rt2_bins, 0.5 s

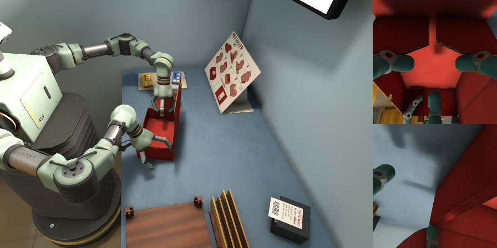R 543 -82 65, 45 -3 -89, 17 98 5, 110, tips 0 -61 148, 50 31 148, -61 30 146. L 551 156 78, 1 -37 -93, 87 46 -17, 54, tips 0 35 136, 30 -17 136, -30 -17 136. Base. Camera 651 -631 870, 1 67 -74, 100 4 5

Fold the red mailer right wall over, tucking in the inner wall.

0 123 123 120 124 142 137 89 128 130 127 127 127 127 130 126 127 128 128 128 128 128 128 153 128 128 128 128 128 128 128 128 128 128 128 128
